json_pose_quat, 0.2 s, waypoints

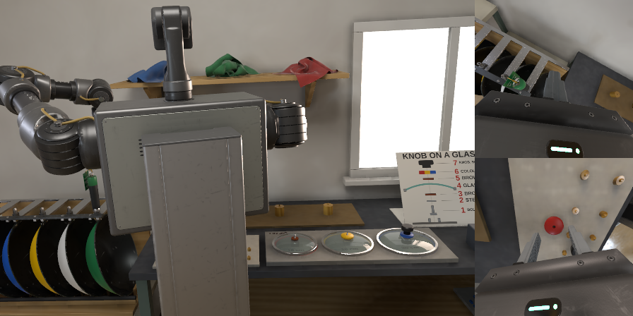R 444 -150 861, 0 0 -100, -100 -6 0, 55. L 632 201 1168, 70 1 -71, 1 -100 0, 0. Base. Camera -861 87 1497, 94 -22 -26, -24 -97 -5
{"right": {"position": [0.444, -0.150, 0.861], "rotation": [0.002, 0.728, -0.685, 0.000], "gripper": 0.055}, "left": {"position": [0.632, 0.201, 1.168], "rotation": [0.003, -0.925, -0.002, -0.380], "gripper": 0.000}, "base": [0.000, 0.000, 0.000]}

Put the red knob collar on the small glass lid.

{"right": {"position": [0.444, -0.150, 0.826], "rotation": [0.002, 0.728, -0.686, -0.001]}, "left": {"rotation": [0.001, -0.927, 0.001, -0.375]}}
